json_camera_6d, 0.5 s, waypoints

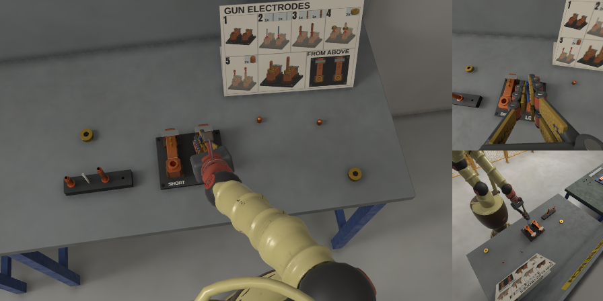R -66 -27 1314, -22 -40 89, 95 -27 12, 4. Camera 1428, 0 -39 -92
{"arm": {"position": [-0.066, -0.027, 1.314], "rotation": [-0.196, -0.875, -0.443, 0.955, -0.274, 0.118], "gripper": 0.004}}

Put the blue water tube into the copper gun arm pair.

{"arm": {"position": [-0.051, -0.020, 1.336], "rotation": [-0.190, -0.876, -0.442, 0.959, -0.263, 0.109], "gripper": 0.000}}
